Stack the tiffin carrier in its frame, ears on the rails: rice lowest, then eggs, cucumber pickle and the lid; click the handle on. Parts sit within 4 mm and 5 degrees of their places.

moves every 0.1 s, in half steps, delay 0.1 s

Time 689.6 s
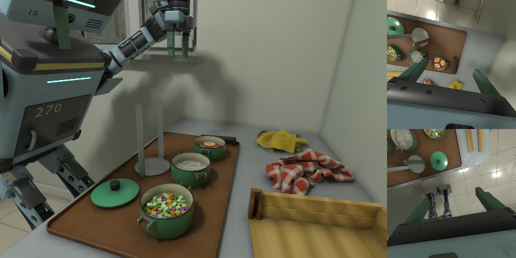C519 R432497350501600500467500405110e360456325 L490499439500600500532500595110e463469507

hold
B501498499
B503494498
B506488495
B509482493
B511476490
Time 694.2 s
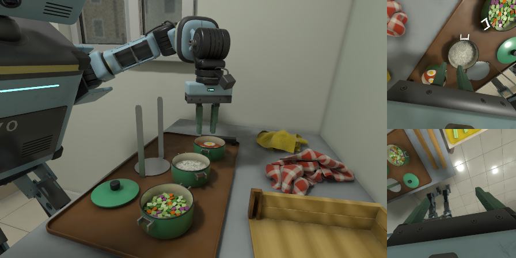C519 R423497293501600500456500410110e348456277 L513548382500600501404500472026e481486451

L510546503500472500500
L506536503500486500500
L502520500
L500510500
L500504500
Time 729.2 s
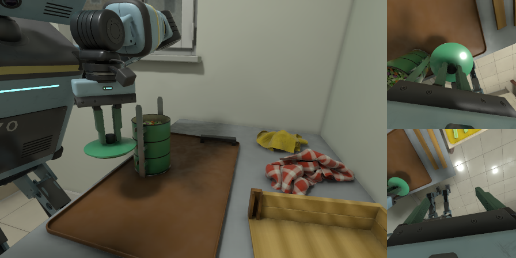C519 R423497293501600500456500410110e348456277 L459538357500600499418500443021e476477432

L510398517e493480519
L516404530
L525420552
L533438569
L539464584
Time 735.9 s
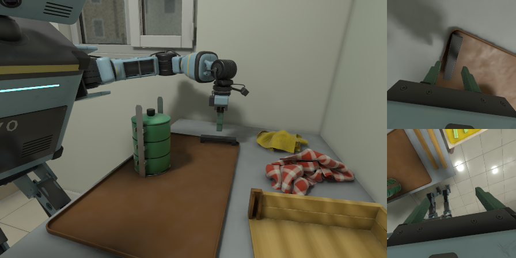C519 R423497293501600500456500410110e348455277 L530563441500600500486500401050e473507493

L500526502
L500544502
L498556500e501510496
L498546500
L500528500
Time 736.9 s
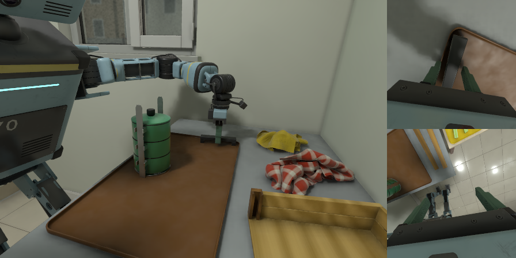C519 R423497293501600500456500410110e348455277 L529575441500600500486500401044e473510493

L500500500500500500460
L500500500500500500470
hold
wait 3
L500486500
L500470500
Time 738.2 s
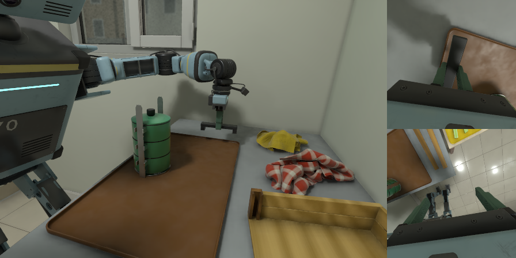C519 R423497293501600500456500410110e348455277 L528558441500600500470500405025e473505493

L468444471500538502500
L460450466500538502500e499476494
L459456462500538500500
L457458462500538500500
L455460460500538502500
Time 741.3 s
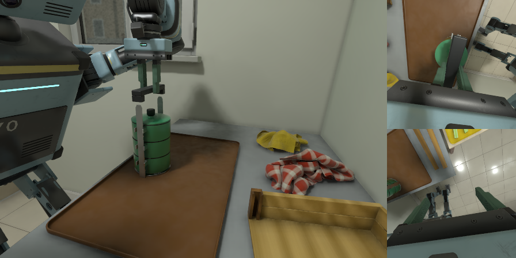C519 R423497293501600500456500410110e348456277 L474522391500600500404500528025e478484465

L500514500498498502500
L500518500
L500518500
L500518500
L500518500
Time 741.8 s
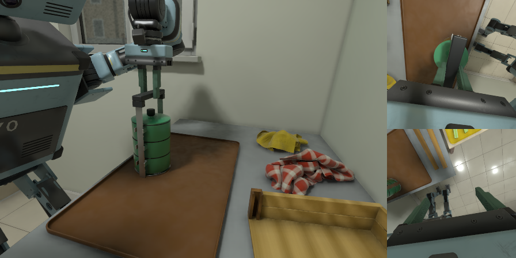C519 R423497293501600500456500410110e348456277 L474526391500600499404500527025e479486466

L500520500
L500520500e500502502
L500528500500500500500
L500536500
L502540500
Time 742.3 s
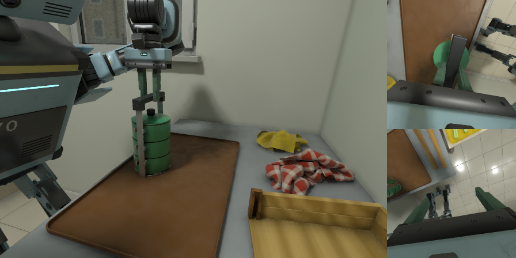C519 R423497293501600500456500410110e348456277 L474527391501600499404501527025e479486466

L502542502
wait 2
L500528500
L500516500
L500506500
L500500502
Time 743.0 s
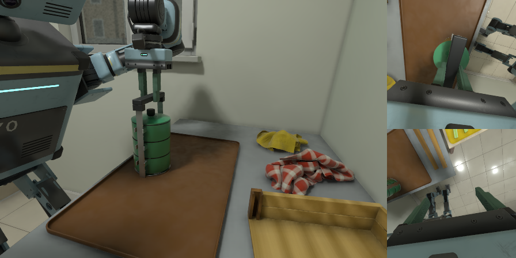C519 R423497293501600500456500410110e348456277 L474527391500600500404500527025e479486466

L500498502
L500496500
hold
hold
hold
L500500500
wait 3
L500500500500500500514
hold
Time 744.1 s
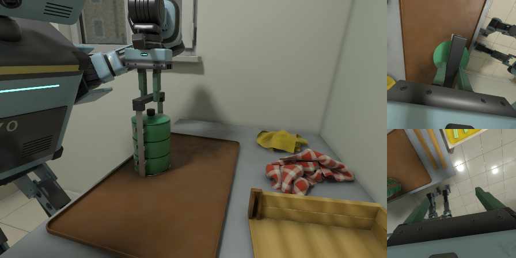C519 R423497293501600500456500410110e348456277 L474527391500600500404500527031e479486466

hold
hold
L500496500500500500540
L500484500500500500540
L500466500500500500540
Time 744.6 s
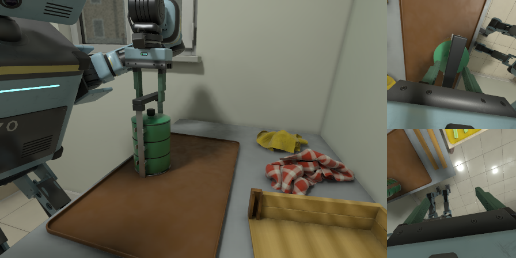C519 R423497293501600500456500410110e348456277 L474526391500600500404500527068e479486466

L500444500500500500540
L500428500500500500527
L500422500
L500432500e485466490
L500452500
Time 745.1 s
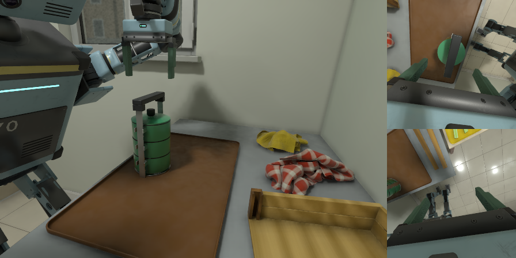C519 R423497293501600500456500410110e348456277 L474508391500600499404500527109e476478463

L500472500
hold
hold
hold
hold
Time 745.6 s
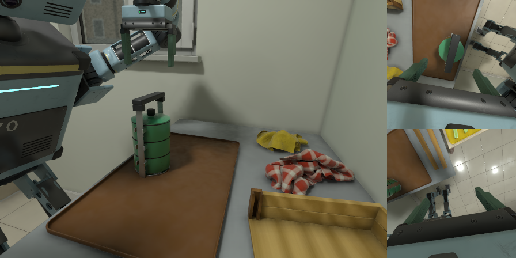C519 R423497293501600500456500410110e348456277 L474504391500600500404500527109e475476463

hold
hold
hold
hold
hold
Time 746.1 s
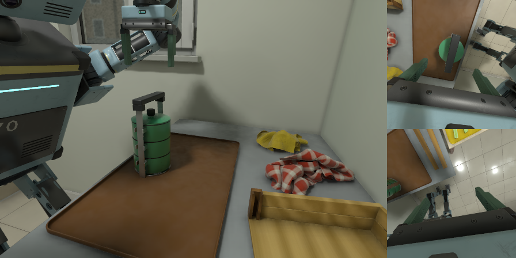C519 R423497293501600500456500410110e348456277 L474504391500600500404500527109e475476463

done
